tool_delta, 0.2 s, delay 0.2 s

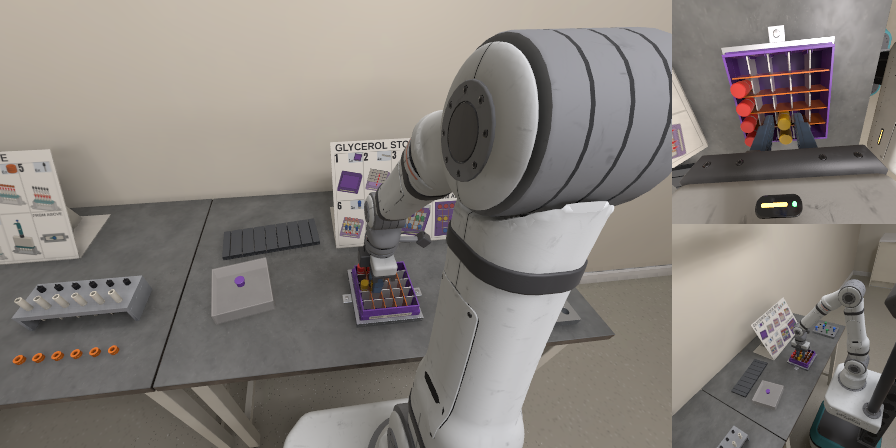R 94 574 412, 0 100 0, 11 0 -99, 29. Base. Camera 1438, 0 68 73, 100 0 0

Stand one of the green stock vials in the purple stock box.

R513502480500500500500
